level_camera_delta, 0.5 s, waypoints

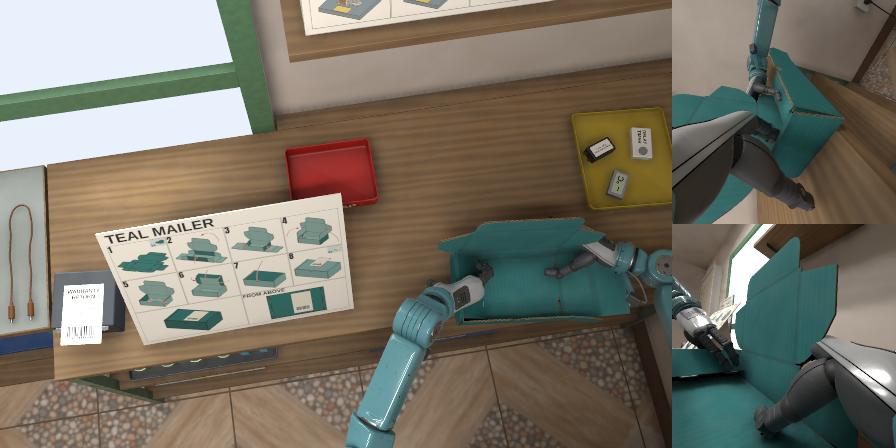R 408 1365 378, -83 55 -10, -46 -55 70, 70, tips 22 7 122, 21 92 125, 4 92 125. L 228 1358 325, -6 84 54, -97 8 -22, 85, tips 16 0 126, 21 -100 126, 4 -100 126. Base. Camera 2196, 0 95 31, 100 0 0

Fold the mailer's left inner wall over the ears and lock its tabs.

R497519499504500498513t471487495i500500500m500500500 L504506508510509510499t500500500i500501500m500501500 B500500500
